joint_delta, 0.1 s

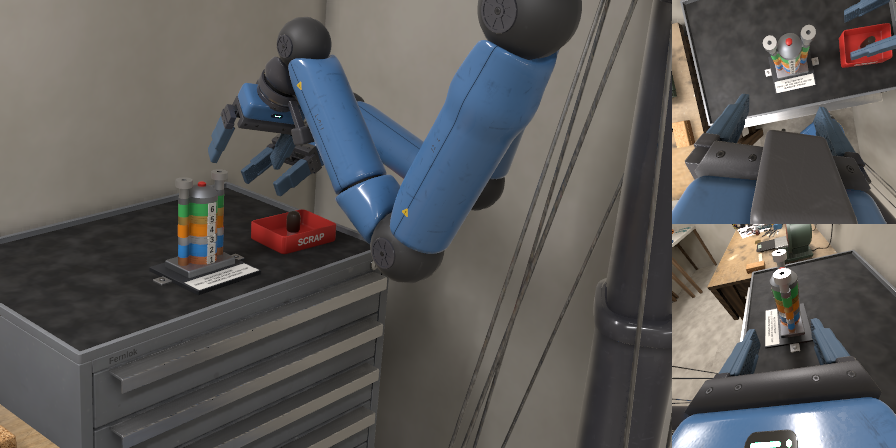R joints 35 7 98 67 -100 102, 510 -270 139, 47 78 -42, 86 -51 0, 72. L joints -35 18 124 0 -110 -20, 484 -63 246, 44 -29 -85, -77 -61 -18, 94. Torso joints 839. Base. Camera 46 1407 705, 18 -92 -35, -97 -22 6

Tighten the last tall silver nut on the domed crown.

done
